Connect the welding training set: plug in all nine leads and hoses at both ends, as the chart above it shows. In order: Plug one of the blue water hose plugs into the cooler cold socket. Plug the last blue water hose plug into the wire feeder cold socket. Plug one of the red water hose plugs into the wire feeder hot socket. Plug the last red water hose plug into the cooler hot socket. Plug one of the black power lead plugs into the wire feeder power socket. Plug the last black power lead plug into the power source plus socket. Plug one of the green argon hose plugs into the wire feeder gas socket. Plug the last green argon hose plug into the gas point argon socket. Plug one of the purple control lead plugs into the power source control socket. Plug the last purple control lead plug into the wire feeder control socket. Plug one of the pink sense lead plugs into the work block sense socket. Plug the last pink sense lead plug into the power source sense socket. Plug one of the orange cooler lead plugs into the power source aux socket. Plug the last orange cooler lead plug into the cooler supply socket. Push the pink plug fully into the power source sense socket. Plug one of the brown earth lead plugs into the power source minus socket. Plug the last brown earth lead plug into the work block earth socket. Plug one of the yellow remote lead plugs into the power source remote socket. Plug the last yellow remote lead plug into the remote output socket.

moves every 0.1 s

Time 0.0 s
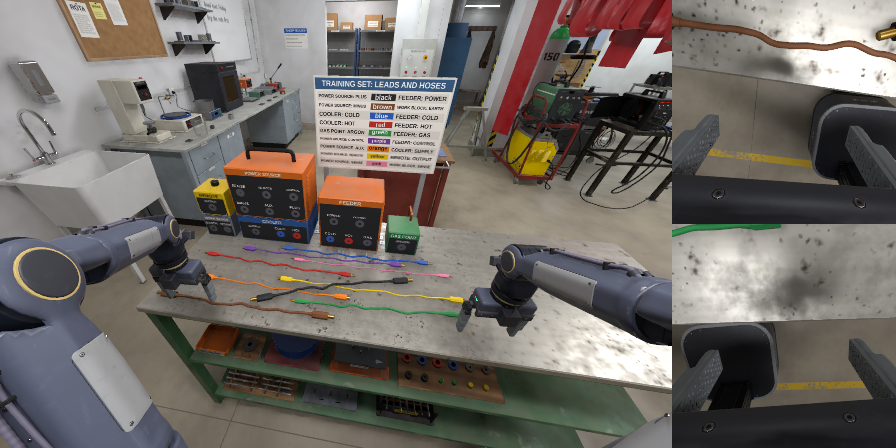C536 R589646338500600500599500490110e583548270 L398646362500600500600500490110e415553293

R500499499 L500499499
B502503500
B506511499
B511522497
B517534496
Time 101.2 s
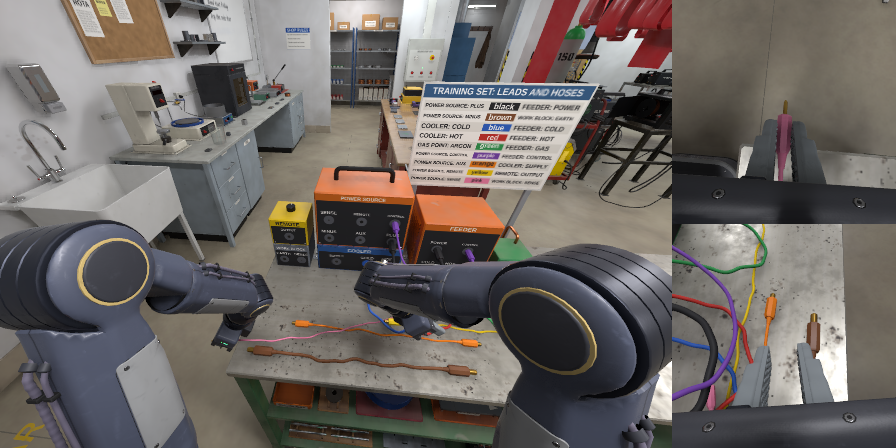C536 R556639337571570504506500400022e543546283 L420659339447585505509500600012e437546292

R447501509500497500500 L447497496500500497500
R448500509500497500500 L448497497500500497500
R448500509500497500500 L448497497500501496500
R455500507500497500500 L455496497500501497500
R463500506 L463497497500500498500
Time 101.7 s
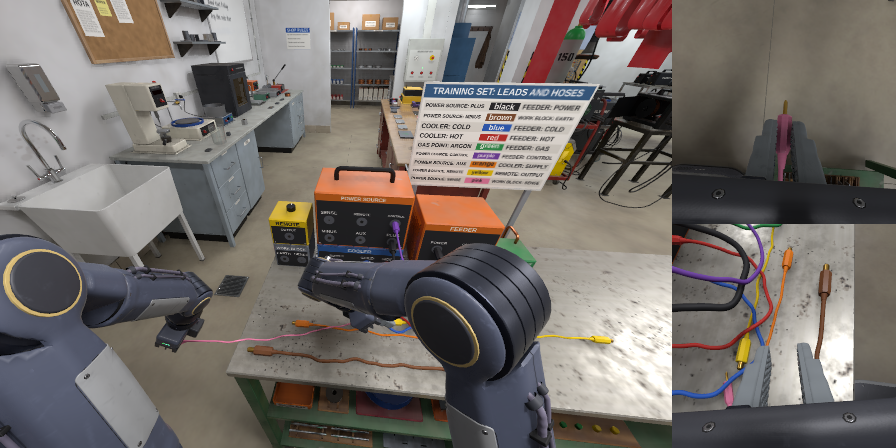C536 R529639342571570508511499401022e527551289 L393658338453588505510500599012e426546285

R474500504500499501500 L475497498500500499500
R484500502500499501500 L483498498500500499500
R493500500 L492498498
hold
R500499499
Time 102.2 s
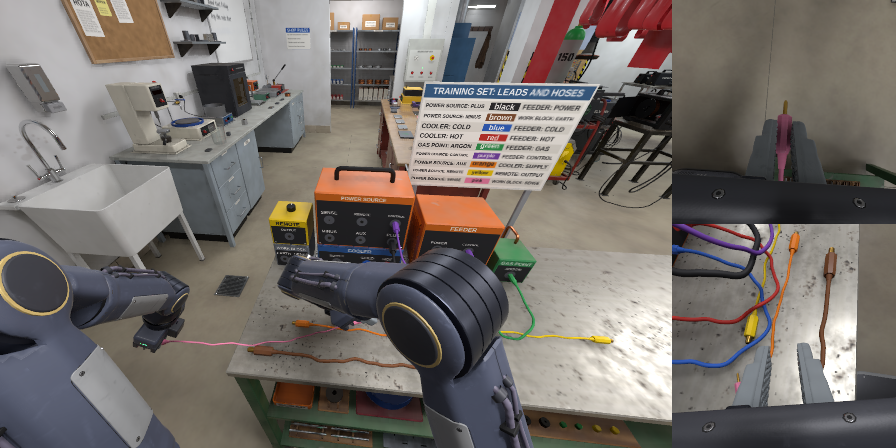C536 R521639344570571508513499401022e522554290 L385658337455589504510500599012e424546284

hold
hold
hold
R503500499 L502499500
R504500499 L503499500
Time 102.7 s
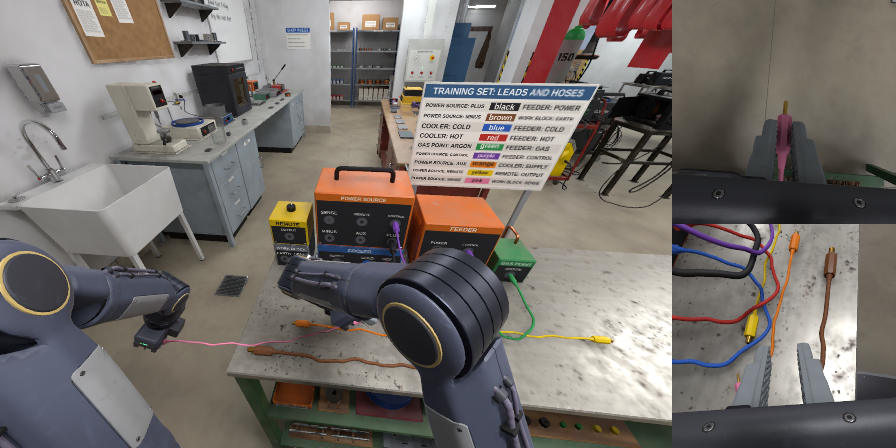C536 R521639344570571508513499401022e522554290 L385658338455589504510500600012e424546285

hold
hold
hold
B500502500
B500512500
B500526500
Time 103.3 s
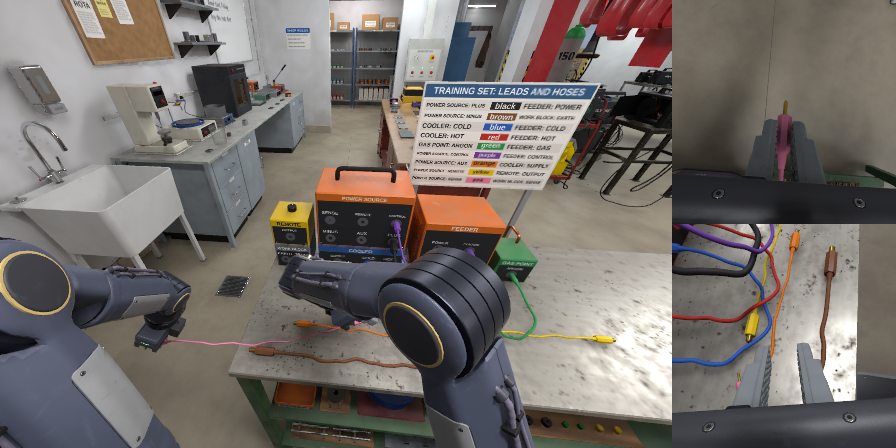C536 R520639344570571509513499401022e522554290 L384657338455589505510500600012e424546285

L498501499 B500535500
B500534500
B500520500
R504500499501500500500
hold
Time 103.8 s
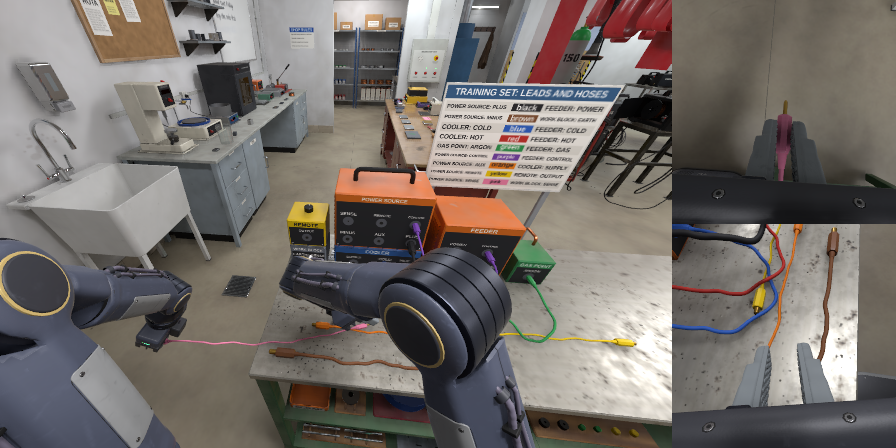C536 R522640344571570509513500401022e523554290 L386657338455589505510500599012e425546284

R503499499
hold
hold
hold
hold
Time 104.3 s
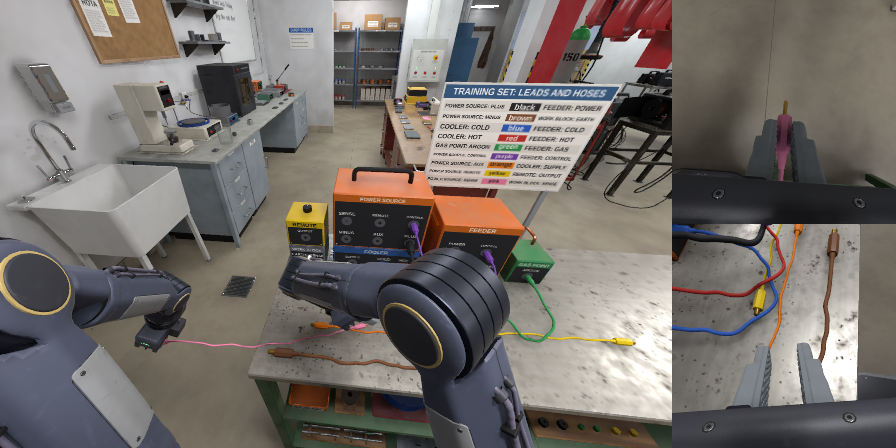C536 R521639344571570509513500401022e522554290 L385658338455589504510500600012e424546285

R500503502 L501499499
R499508505
R497516510
R496522514
R495528518
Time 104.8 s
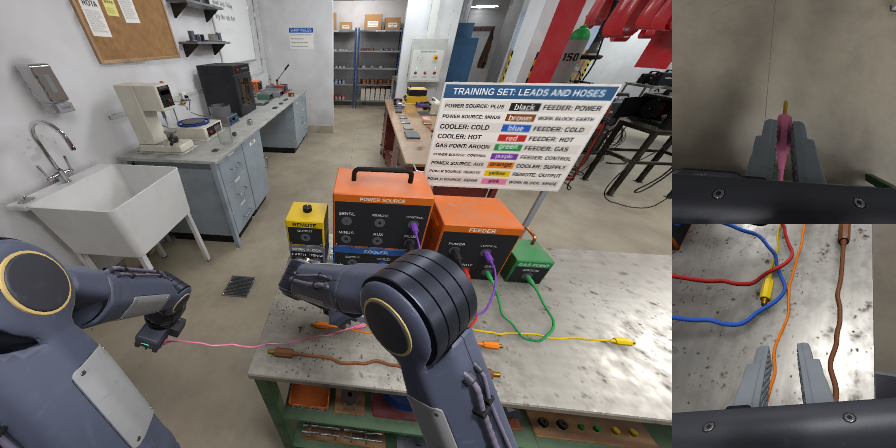C536 R519647349571570509512500401022e519558294 L385658338455589504510500599012e424546285

R494531520500499501500
R494531520
R495526517
R497518512
R498511507
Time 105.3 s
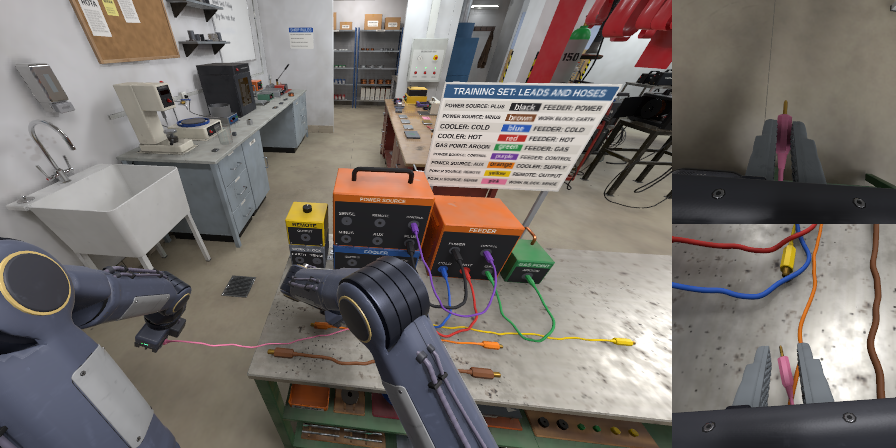C536 R516660358570571509513500401022e513569303 L385658337455589504510500599012e424546285

R499505503
hold
R501499499
hold
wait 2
R505502500500498500496
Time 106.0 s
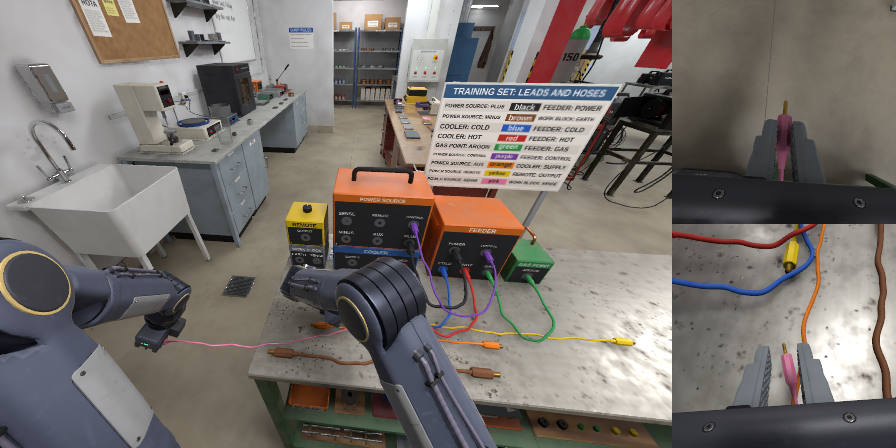C536 R516661359570571510514500401022e512570304 L385658338455589504510500600012e424546285

R510505501500496500489
R517510502500493500500
R520514503500491500487
R517515502501493500500
R510515501501496500500
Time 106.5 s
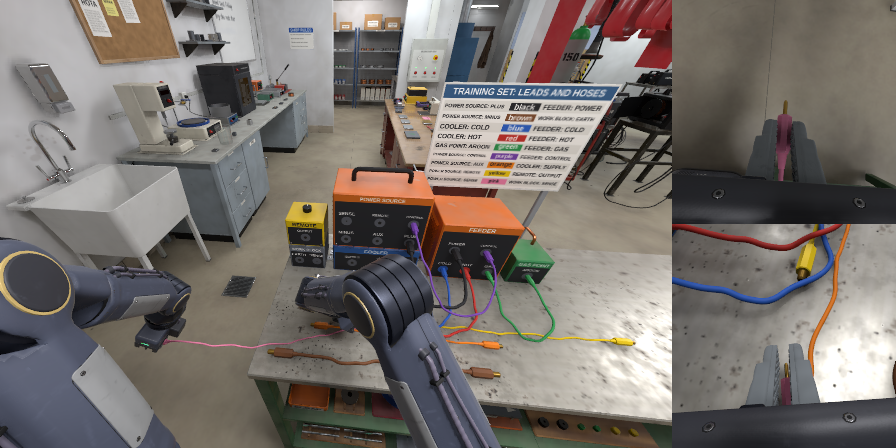C536 R524668360569571518525500403008e514569304 L385658338455589504510500599012e424546285

R505515500500498500500
R502514500500499500503
R501510499
R501506499500500501507
hold
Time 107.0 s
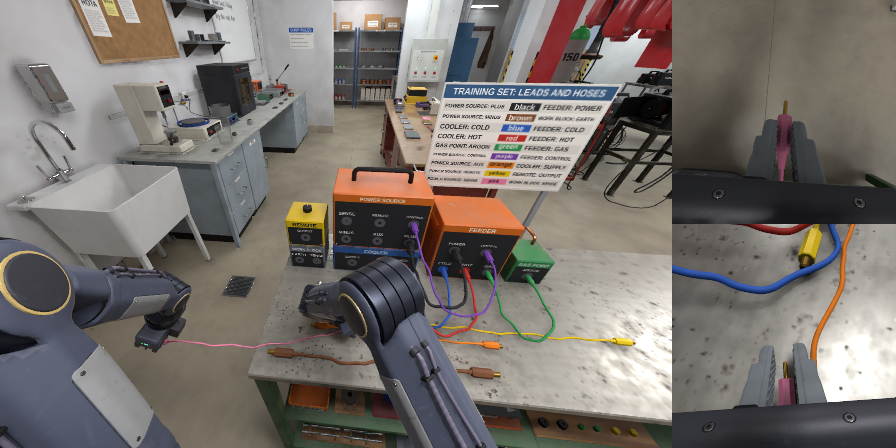C536 R525674360568571519526500404015e513572306 L385658338455589504510500599012e424546285

R501501499500500500500
hold
R500499499500500500504
hold
R499499498e503500502
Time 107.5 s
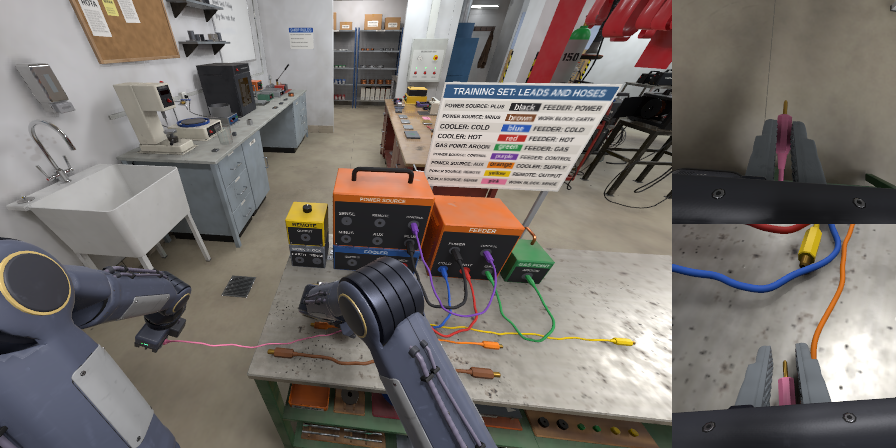C536 R525674360568571519526500404019e512573306 L385658338455589504510500599012e424546285

R497499498
R494499497
R490500496
R489500495
R488499495
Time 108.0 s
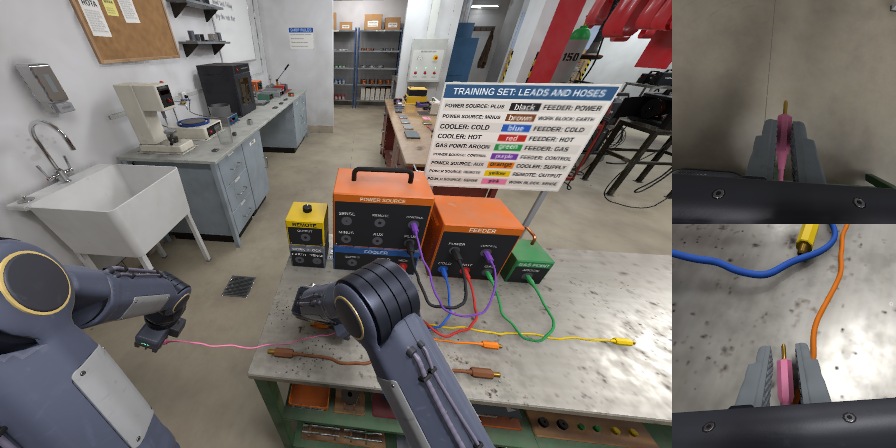C536 R520674359568571519526500404019e511573306 L385658338455589504510500599012e424546285

R488499496
R491499497
R495500498
R498500498
hold
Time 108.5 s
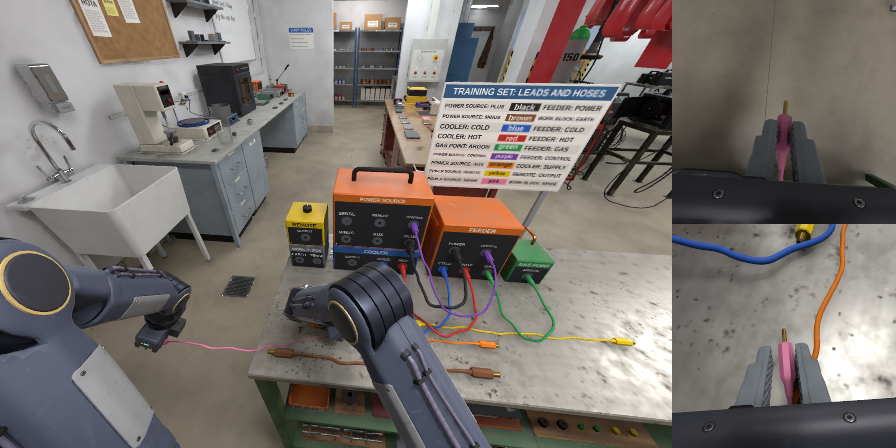C536 R516674358568571519526500404019e509574305 L385658338455589504510500599012e424546285

hold
R501500499500500500481
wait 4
R501499499
hold
hold
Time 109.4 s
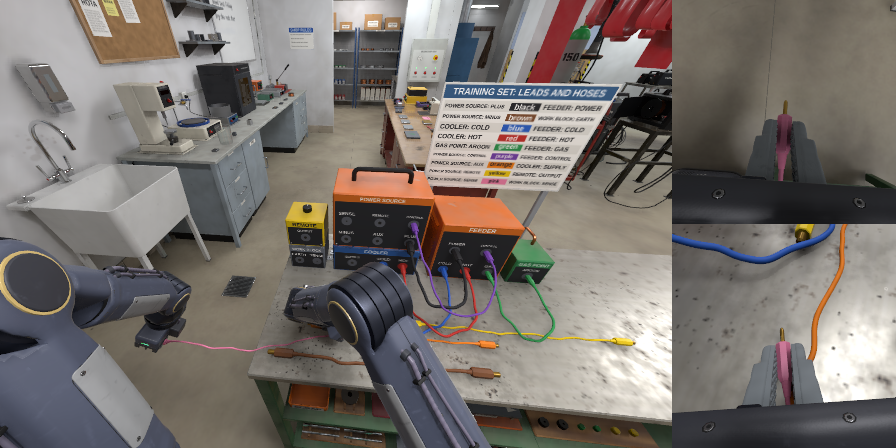C536 R516674358568571519526500404012e509574305 L385658338455589504510500599012e424546285

R501493499 L501504499
R501486499 L501510499
R501475499 L501511499
R501465499 L501508499
R501455499 L502499499
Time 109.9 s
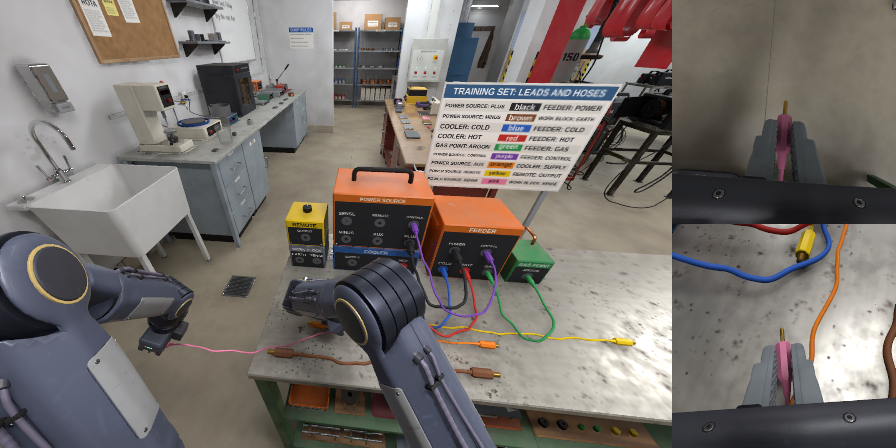C536 R516664358568571519527500404012e512569302 L385662338455589504510500599012e425547289

R502450500500499500500 L504490501501501500500
R503449504501497500500 L509483507501504500500
R504452507501494500500e519481488 L515480513502508501500
R505457512500491500500 L523482520503512502500
R507463515500489500500 L531487525503515502500
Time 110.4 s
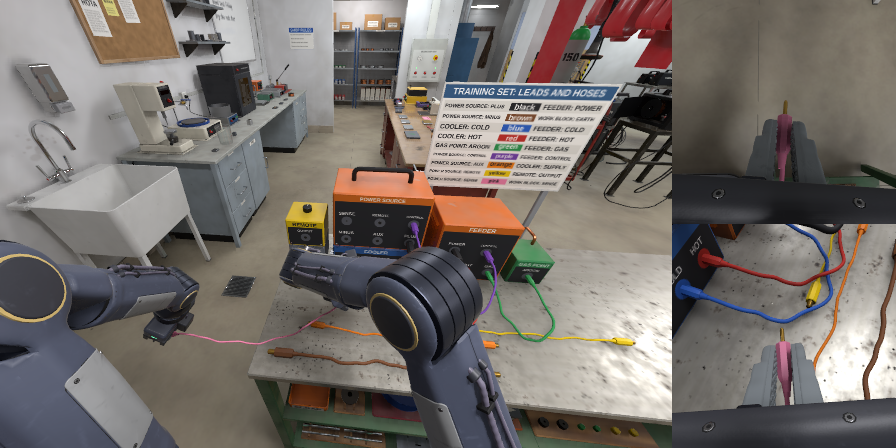C536 R518639361566571525535500406012e522557295 L391655343455588512520497598012e425545283

R506465518500487500500 L536491530504517502500
R506466518500486499500 L539493532504518502500
R505467517500486499500 L541493531504518502500
R504467517501486500500 L543493531505518502500
R503467517501485501500 L545492531505518502500
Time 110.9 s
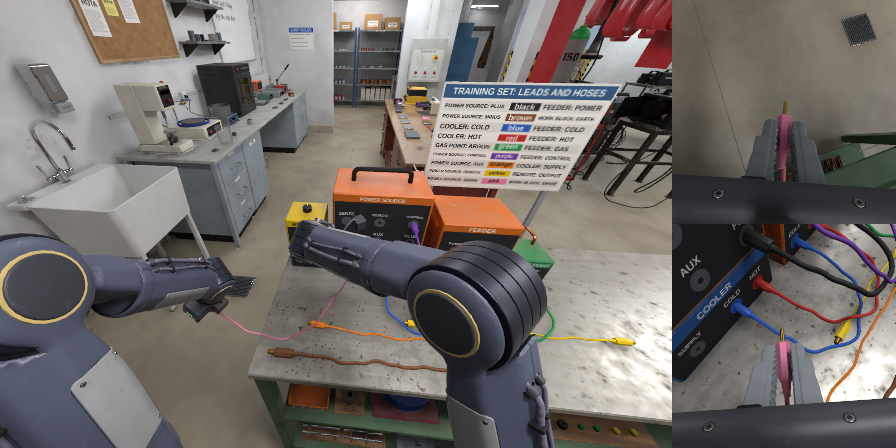C536 R520623370560571538555500416012e531551290 L409651358458586530548493588012e429545286

R503467516500486500500 L546492530505518502500
R501467515500486500500 L548492529505519501500
R500467514501486500500 L549492528504519501500
R500466514501485500500 L551491527504519502500
R500468513500485500500 L552491526505519502500
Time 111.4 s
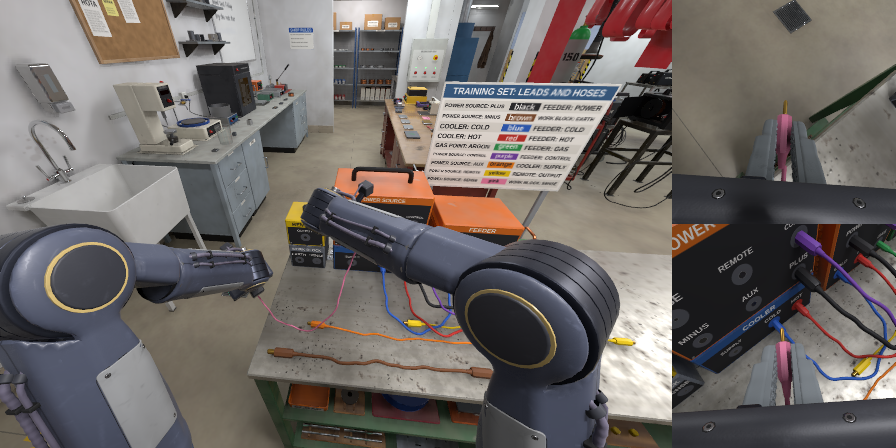C536 R520604379546571554576500435012e539547286 L437647376470581551577489563012e436546292

R498473513500486500500 L550494524505518502500
R495479512501486500500 L547498523505518502500
R492490513501486500500 L544504523504518502500
R489503513500486500500 L538510522504518502500
R486518515500486500500 L533518520505519502500
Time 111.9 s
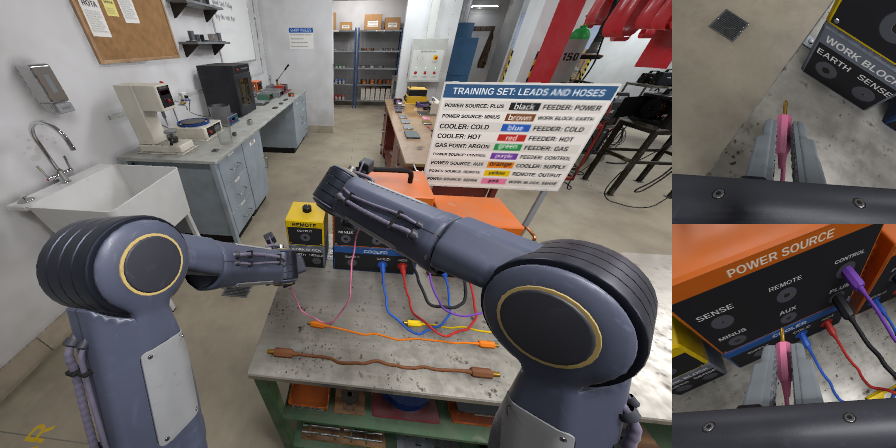C536 R517597387530571564590500457012e544547286 L460648388486575564593488534012e444549300

R483528515500486501500 L528524519505519501500
R482532514500486500500 L527527516504518501500
R481533514500485500500 L527528515504518502500
R483530511500487500500 L524524512504516501500
R485524508501489501500 L519519510504513501500
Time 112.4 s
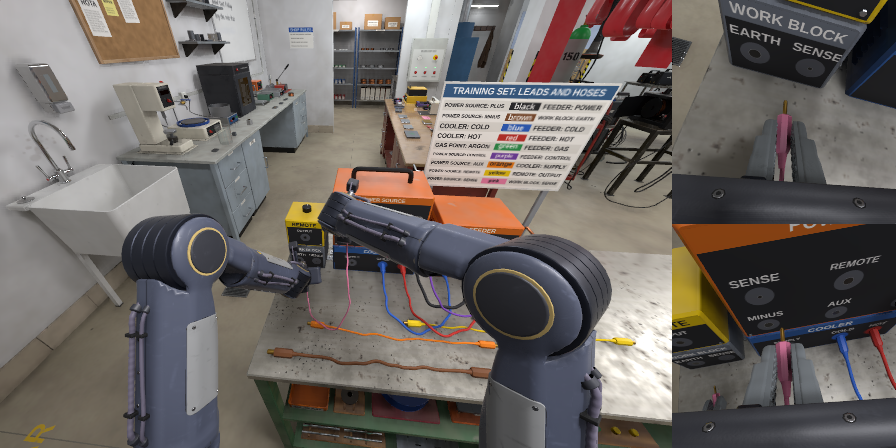C536 R507613395513571569598500481012e543550292 L475662397506570571600490501012e447558314

R489517505501492501500 L514513506503510501500
R494510503500495500500 L509508504502507500500
R498505501 L505504501
hold
L500499499
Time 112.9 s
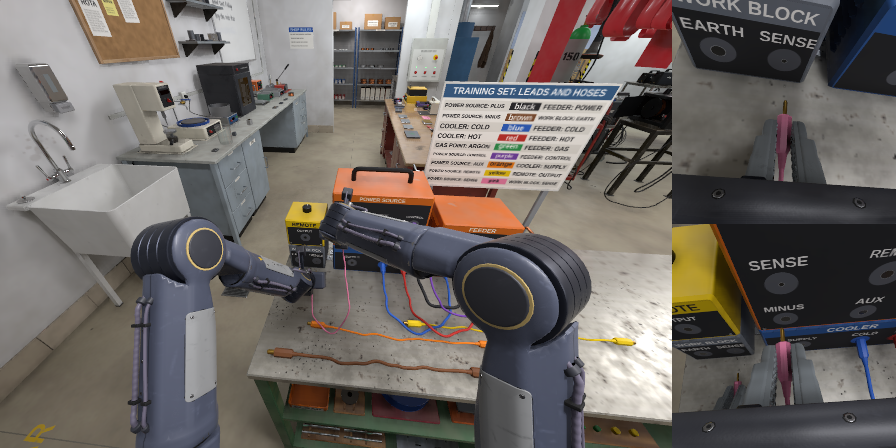C536 R504619397507571571599500490012e543552295 L479666399513568572599491490012e443564320

hold
hold
hold
L499499499
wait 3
R501498503 L500499503500500501500
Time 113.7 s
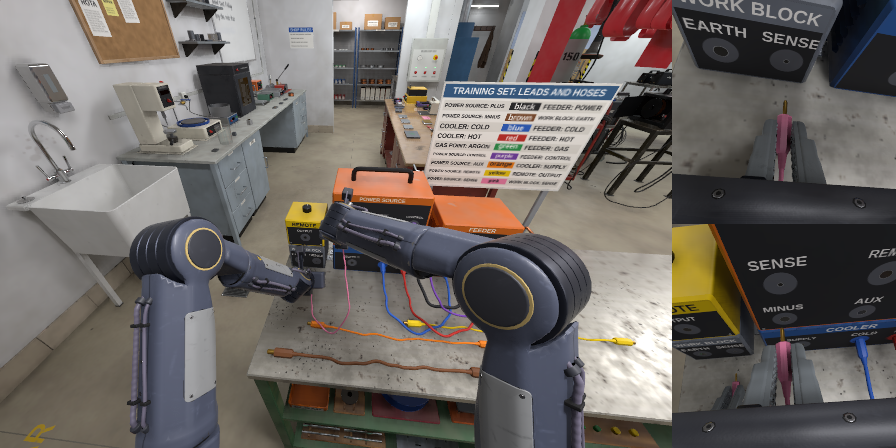C536 R504619397507571570599500489012e543552295 L479666400513568572599491491012e442564320

R502498509 L500498509
R503498515 L501497515499500501500
R503497518501500501500 L501496519
R502496518 L502496518
R502497516501500500500 L501497515
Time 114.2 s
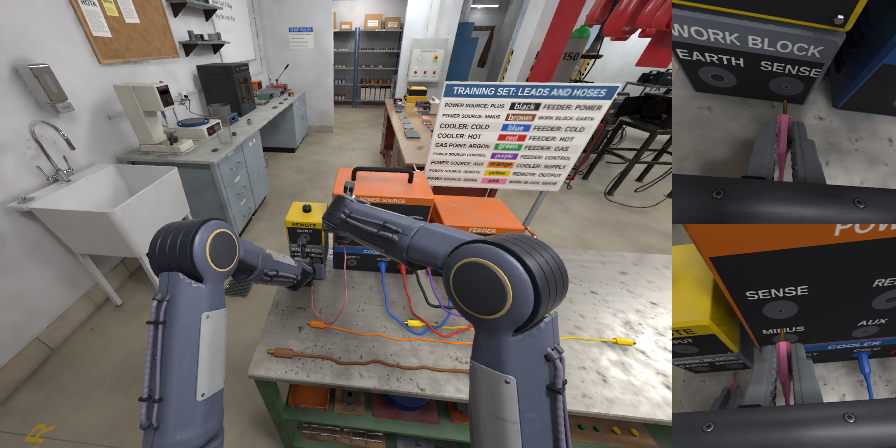C536 R505618405507570571599501489012e542555300 L479665407512569571599492490012e448565321

R501499513 L501498513500500500500
R502499512 L501499512
R502499511 L502499512
R501499511 L501499513
R501499511 L501499512
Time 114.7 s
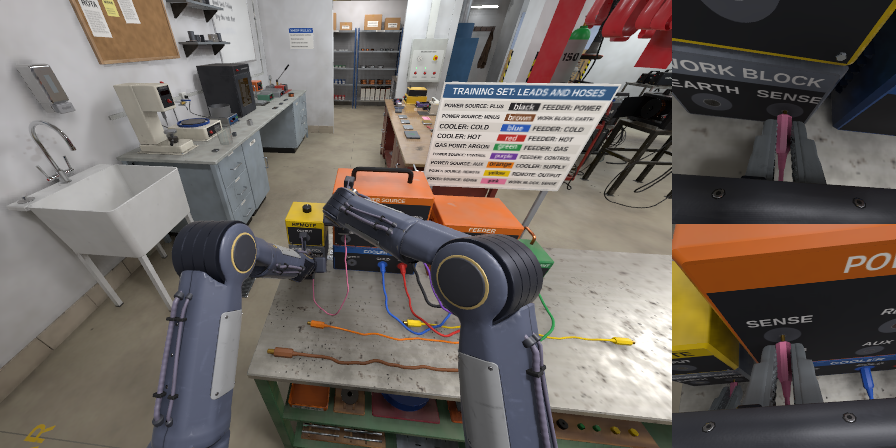C536 R506618412508571570599500489012e541559305 L480665414513570570599492490012e454566323

R501499510 L501499511
R501499510 L501499509
L501499507
hold
hold
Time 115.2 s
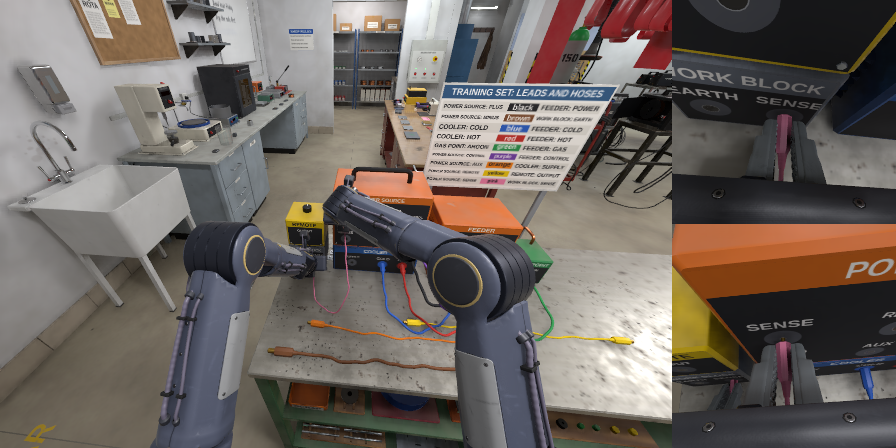C536 R506618413508571570599500489012e541560307 L480665416513570570599492490012e457567324

R501499506 L501499505501500500500
R501499503502500500500 L500499502
R500499500501500500500 L500499499e499499499
R500499498500500500500 L500499497e500498499
R500499497 L500499497500500501500e500499500
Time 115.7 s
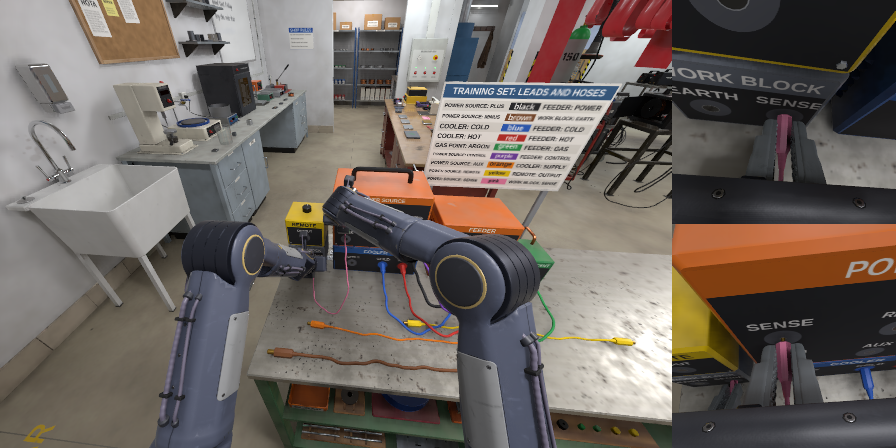C536 R506618411508571570599500489012e541559305 L480665414513570570599492490012e457566322

Le499500500
L500499498500500500500
hold
hold
R500499497499500500514 L500499497500500500514
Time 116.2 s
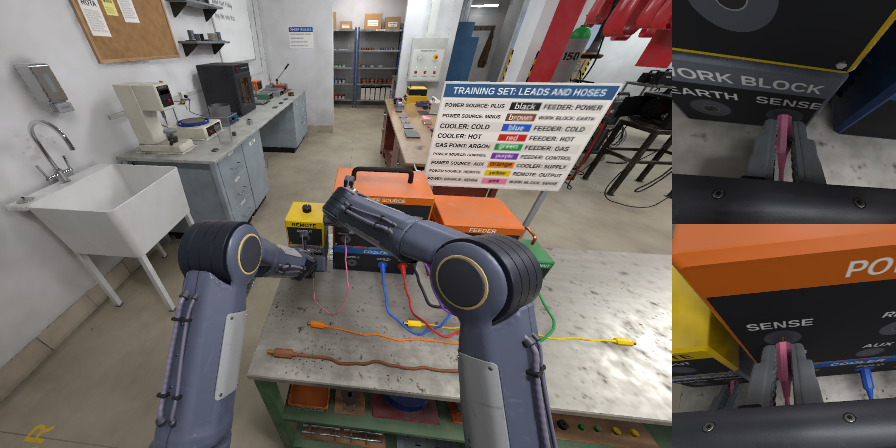C536 R506618411508571570599500489012e541559304 L480665414512570570599493490012e456566322

hold
R500499497
L500499497
hold
hold
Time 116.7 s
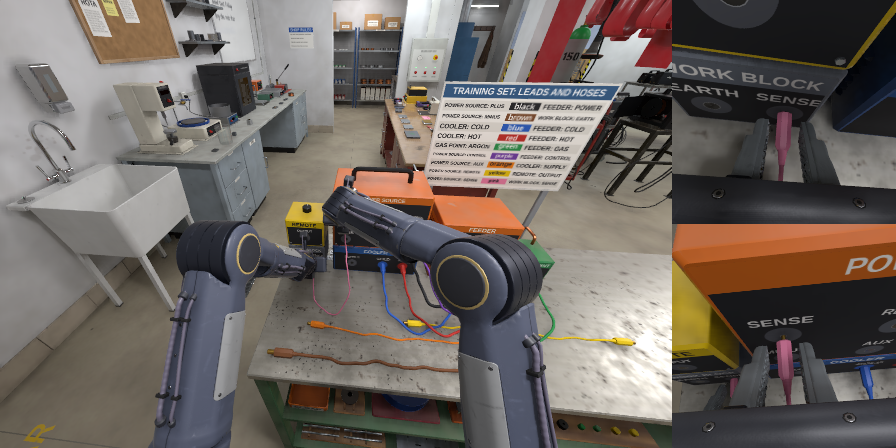C536 R506617410508571570599500489026e541559304 L480665414512570570599492490026e455566322

hold
hold
hold
R500494495 L499495495
R501489491 L498490491500499500500
R503485482500502501500e507490489 L493485484500498500500
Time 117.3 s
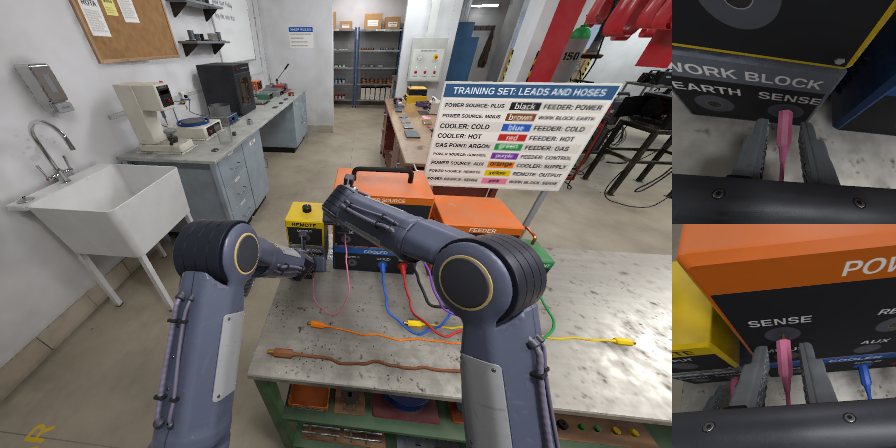C536 R506616409508572569599500489026e542558302 L479663412512570570599492491026e455564320

R507483474500505501500e508486483 L488483477500496500500
R512483465500508500500e508482476 L480483469500493500500e496479477
R517486458500510499500 L475487463499490501500e495479474
R522489453500513500500 L470491458499487501500e490480475
R525493450500515500500 L467495456499486501500e487483476
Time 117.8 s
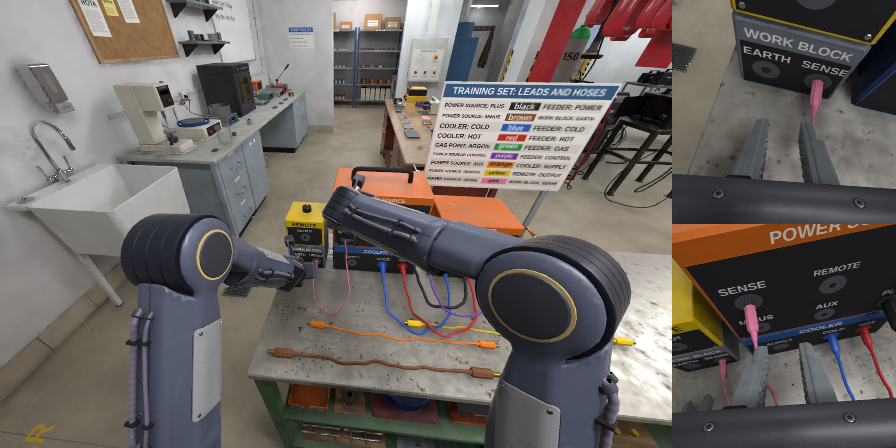C536 R513608391518571568597501474026e547548289 L468656396501571571600493505026e451553308

R525496449500516500500 L466497456499486501500e487485477
R525497448500516500500 L465497455499485501500e487487476
R524496448500515500500 L467497455500485501500e487487477
R524496448499515499500 L468497455500486501500e487489477
R524497450499515499500 L471497456499487501500e488490477
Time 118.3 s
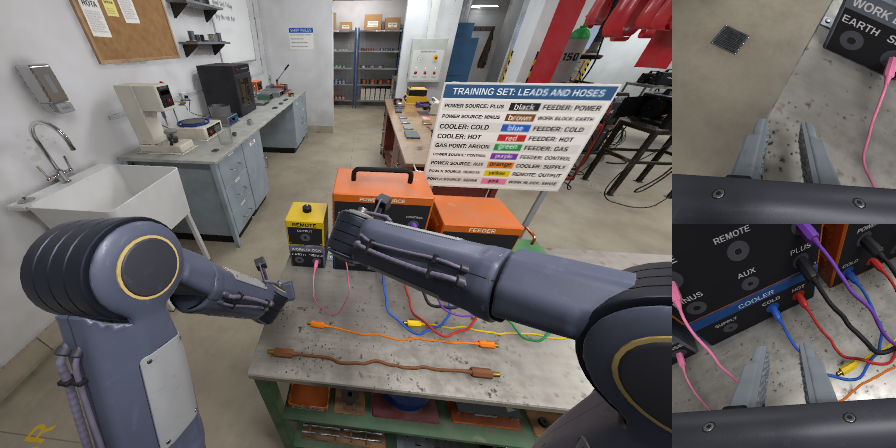C536 R525607364535571561586501449026e554541272 L451654373483571568595494530026e443546295

R525500451499515500500 L473497458499486501500e490492478
R528505459499515500500 L482499465499486501500
R533511466499516500500 L491500472499485501500
R539519476500516500500 L502501482499485501500
R543525483500516500500 L510502489500485501500
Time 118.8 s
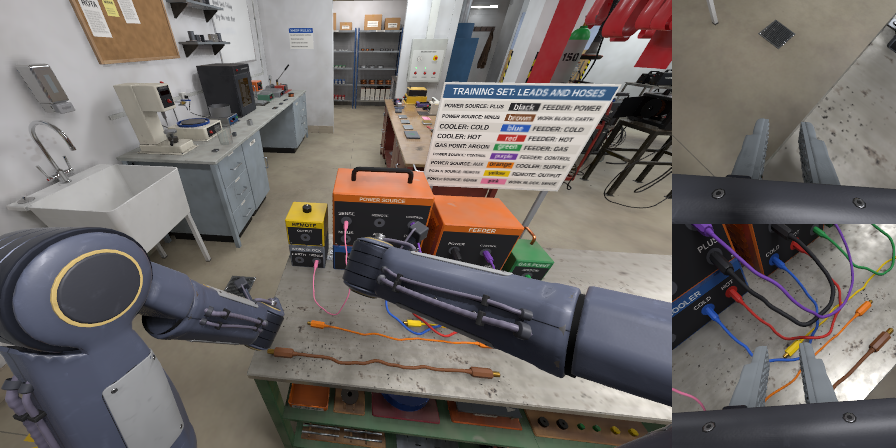C536 R541611345551571549569501428026e561540263 L443654357465572561584496554026e442544289

R545528487500516500500 L517502493500485501500
R546529489499516500500 L520503493499485501500
R546530488499516500500 L522503492499485500500
R544531487500516500500 L522503492499485500500
R544531487500516499500 L523502491500485501500
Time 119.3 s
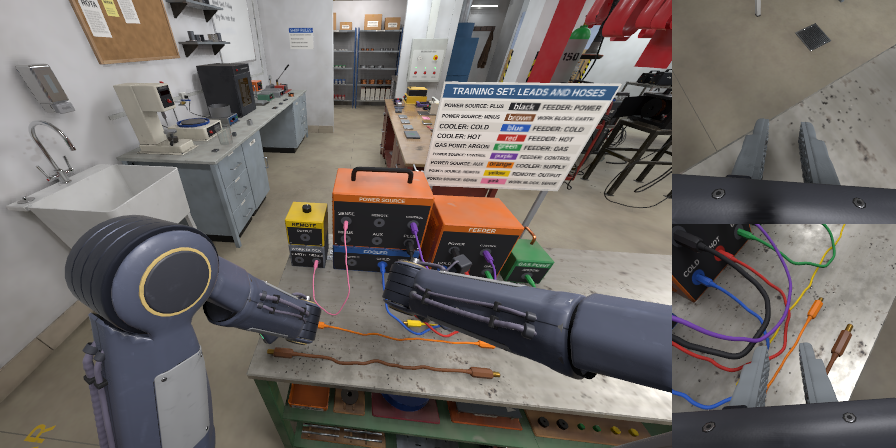C536 R563625340561572533548500412026e563541265 L452655353451572549569497573026e455546295

R543532486500517499500 L525502490500484501500
R542532486500517500500 L526503489499484501500
R542532485500517500500 L527503488499484500500
R541533484500517500500 L529503486499484500500
R539533484500517500500 L530503486499483501500
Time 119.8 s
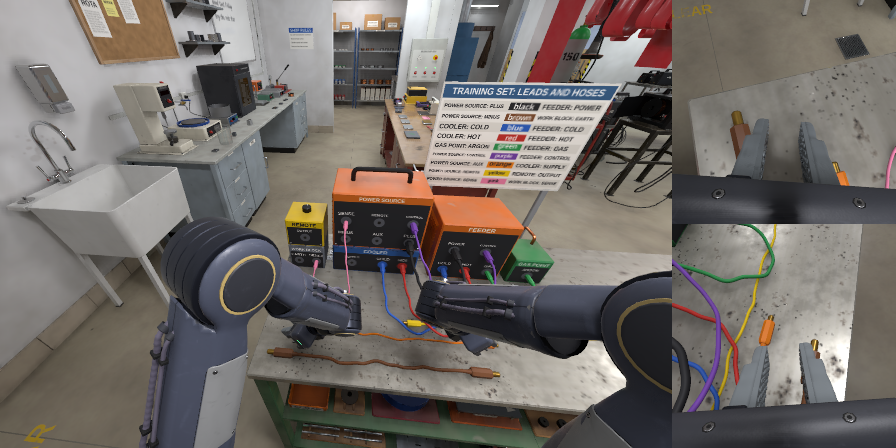C536 R585642332569571513518500402026e561543276 L465657348438571532545499589026e470551300

R536531488501516500500 L530503490499484501500
R533530494501516500500 L529503496500486500500
R527526506500513500500 L525504507500489500500
R520520518500508500500 L518505517500492500500
R512513526500504500500 L511505526500495500500
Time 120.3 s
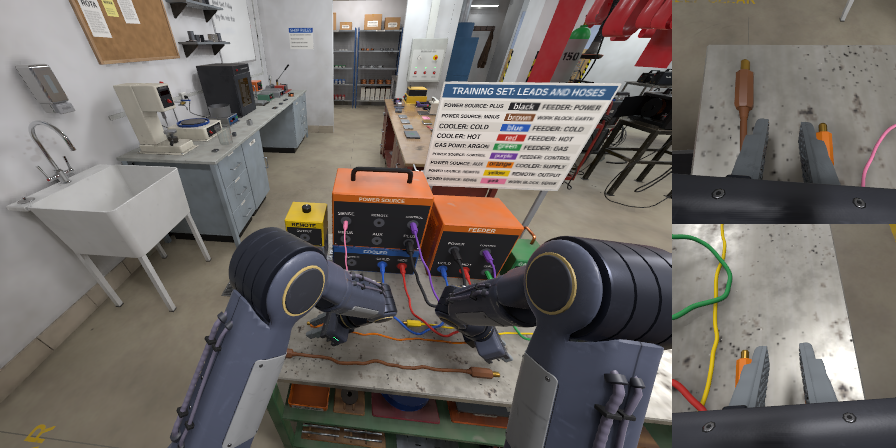C536 R604659332570571493490500400026e560551294 L481659348431571514520500598026e481559306

R506507529500502500500 L506504529
R502503524 L502503524500499500500
R501501517 L501502516
R500500508 L500500508
hold
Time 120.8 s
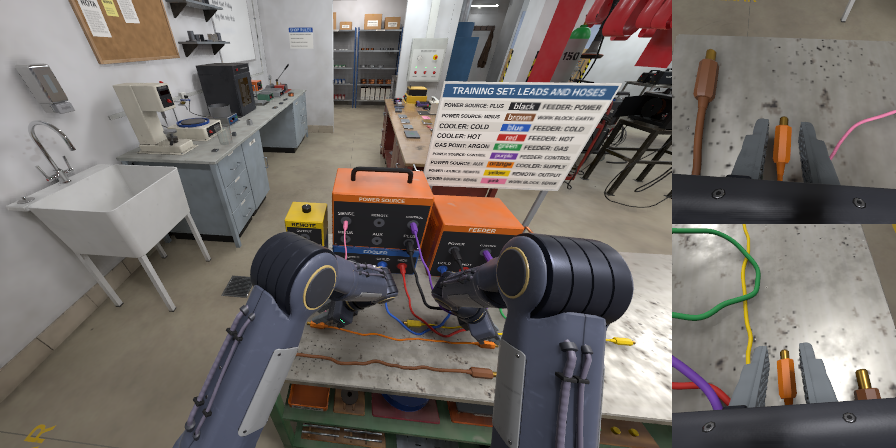C536 R606662343570571492488500401026e559557301 L483661359430571512517500598026e484565311

hold
hold
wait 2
R498498500
hold
hold
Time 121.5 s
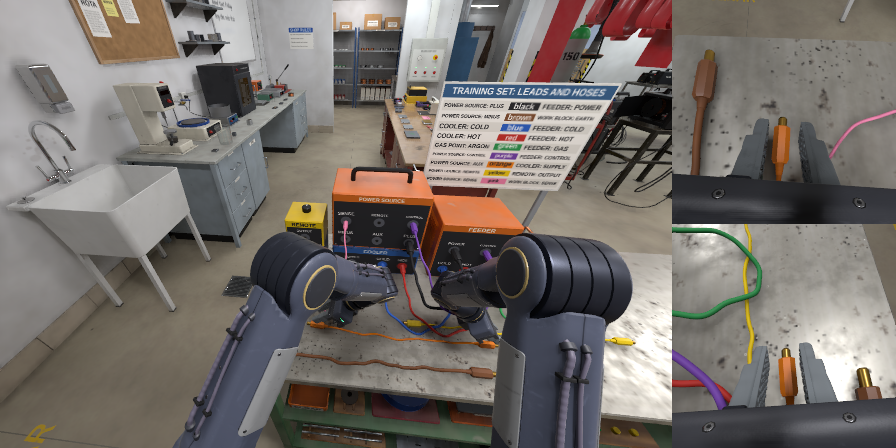C536 R605662343570571492489500401026e559557301 L483661359430571512518500598026e484565311

R499499499
hold
L499500499
R498502499 L499503499
R496505499 L499506500
R493509498500499500500 L499510501
R491512498 L499514501
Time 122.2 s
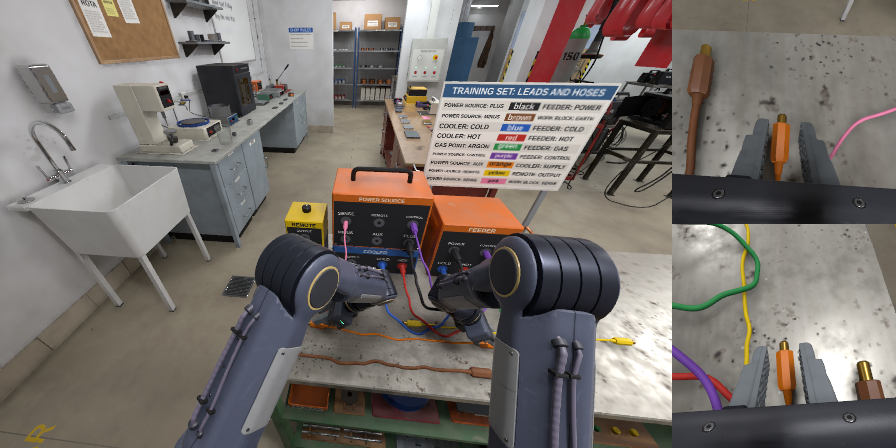C536 R604664343570571492489500401026e558558303 L483664359430571512518500598026e485567312

R493515498500499499500 L498516500
R496515499 L498516499
R498515499 L499515499
R499513499 L499514499
R499510499 L500510499
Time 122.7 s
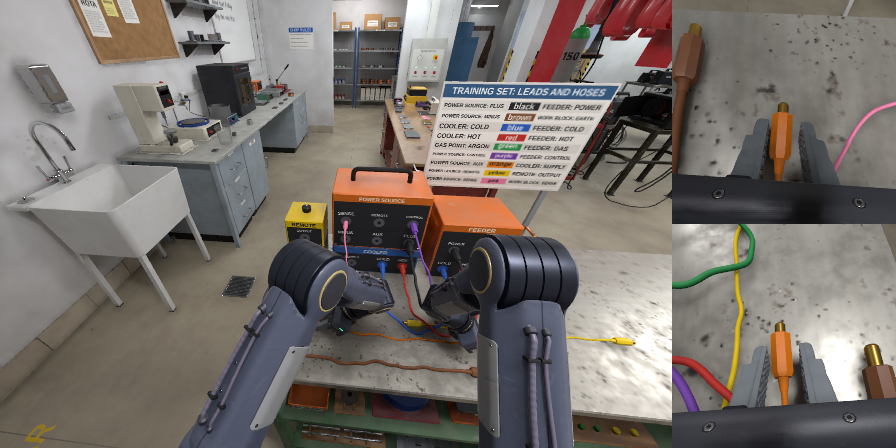C536 R602672343571571493490500401026e555562308 L483673359430571512518500598026e488571315

R499506499 L500506499
hold
hold
R499499499500500500474 L499499499500500500474
hold
hold
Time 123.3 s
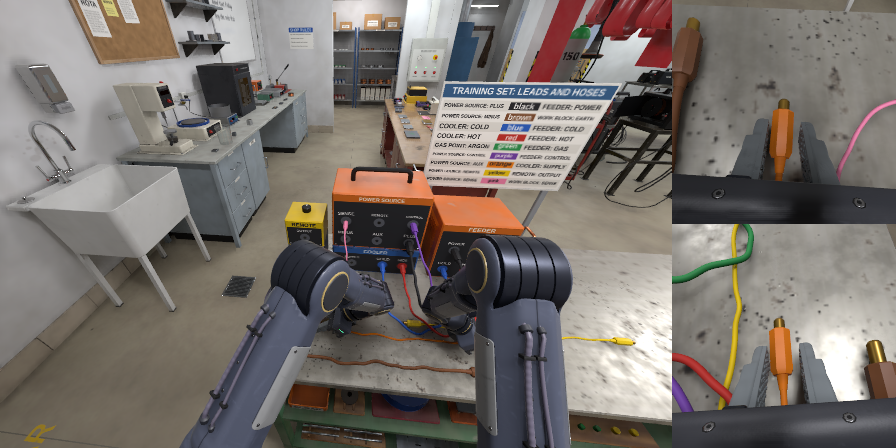C536 R602674343570571493490500401026e555563309 L483674359430571512518500598023e488572315

hold
hold
hold
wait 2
R500493499 L500493499
R500485499 L500485499
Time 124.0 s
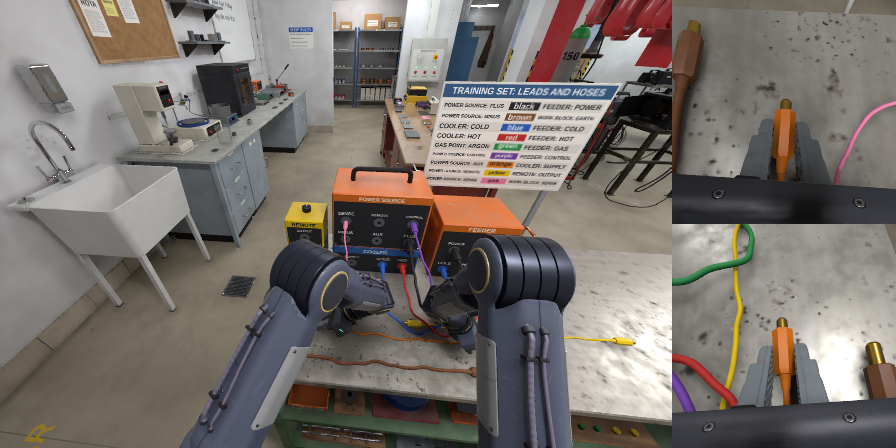C536 R602672343570571493490500401017e555563309 L483672359430571512518500598017e488572315

R499473499 L499473499e489486494
R499464499 L498464499e486482492
R498455499500499500500 L498456499500501500500e484478487
R497451499500498500500 L498454499501502500500e483477484
R493455498500495500500 L494461498501504500500
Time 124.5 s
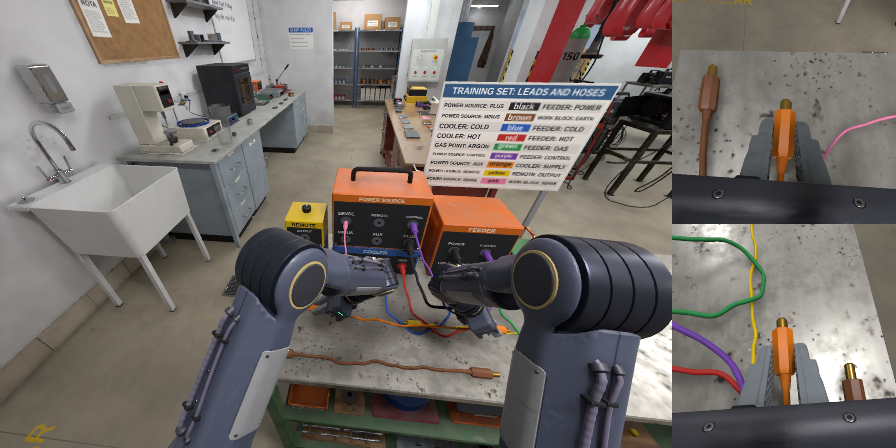C536 R601651343570571495492500400017e558552295 L482652359431571515520499598017e481561309

R489462497501492500500 L491473497501508499500
R483472496501488500500 L487488496502512498500
R478480495502484501500 L485500495503515497500
R473485495502482501500 L484508494503516497500
R471486494502481501500 L484510492503518496500
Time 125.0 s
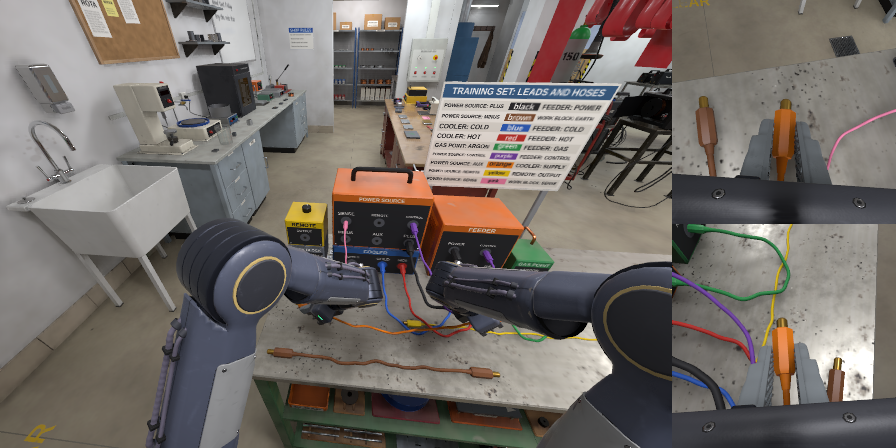C536 R591639341568572515519503402017e562544277 L475650357440573533543494590017e471552301

R469487494502481501500 L486511491503518496500
R467487493502481502500 L488510490503518496500
R464487492501481502500 L490510489503518496500
R463487491501482502500 L492509487503518496500
R462487492502481501500 L493509487503518496500
